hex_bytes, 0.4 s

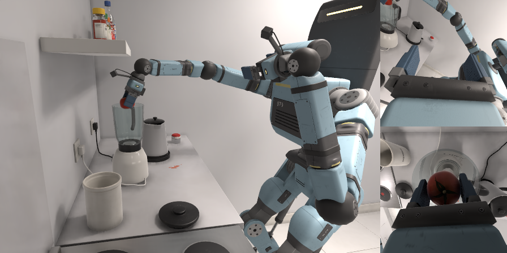R -276 191 1088, -40 90 -18, -40 0 92, 61. L 217 14 807, -41 7 91, 83 -39 41, 94. Camera 557, 1 26 97, 100 -2 0

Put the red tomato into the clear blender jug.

6E5803B4A8056477FD60E800800800800800800000
